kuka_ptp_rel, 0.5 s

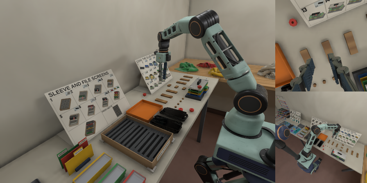R joints 1 35 -34 78 20 73 -30, 540 -223 981, 0 0 -100, -11 -99 0, 36. Torso joints 280. Base. Camera 81 680 1360, 55 -71 -44, -80 -59 -5

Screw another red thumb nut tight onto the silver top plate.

PTP_REL {A1 5.78, A2 6.43, A3 13.13, A4 -14.79, A5 -5.72, A6 5.07, A7 -40.03}
